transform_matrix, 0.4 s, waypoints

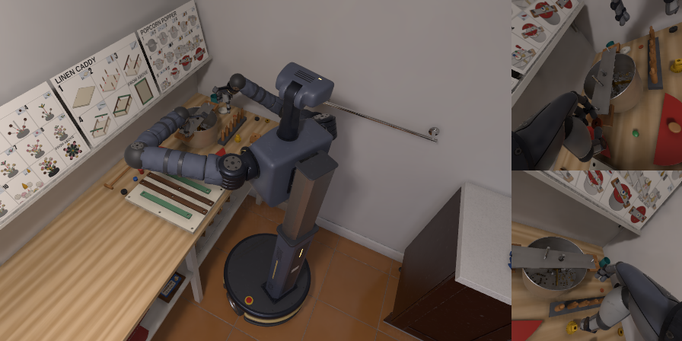R 580 -57 1093, -1 0 -100, 100 -8 -1, 82, tips 15 -2 124, 24 95 125, 6 96 126, -10 40 66, -21 39 60. L 558 173 1025, -1 1 -100, -92 38 2, 8, tips 17 -31 106, 18 -63 108, 6 -45 64, -10 -42 58, -22 -41 52. Base. Camera -547 626 2090, 51 -42 -75, -58 -81 7
right matrix: 0.085 0.996 -0.006 0.580 0.996 -0.085 0.005 -0.057 0.004 -0.007 -1.000 1.093; gripper: 0.082; thumb: 0.015 -0.002 0.124; index: 0.024 0.095 0.125; middle: 0.006 0.096 0.126; ring: -0.010 0.040 0.066; little: -0.021 0.039 0.060
left matrix: -0.383 -0.924 -0.015 0.558 -0.924 0.383 0.010 0.173 -0.004 0.017 -1.000 1.025; gripper: 0.008; thumb: 0.017 -0.031 0.106; index: 0.018 -0.063 0.108; middle: 0.006 -0.045 0.064; ring: -0.010 -0.042 0.058; little: -0.022 -0.041 0.052
base: 0.000 0.000 0.000

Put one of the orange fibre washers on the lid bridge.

right matrix: 0.090 0.996 -0.004 0.579 0.996 -0.090 0.005 -0.050 0.005 -0.004 -1.000 1.093; ring: -0.010 0.041 0.066
left matrix: -0.446 -0.895 -0.027 0.607 -0.895 0.445 0.012 0.161 0.001 0.029 -1.000 1.026; gripper: 0.000; thumb: 0.017 -0.033 0.105; index: 0.019 -0.059 0.106; ring: -0.011 -0.042 0.058; little: -0.021 -0.041 0.052
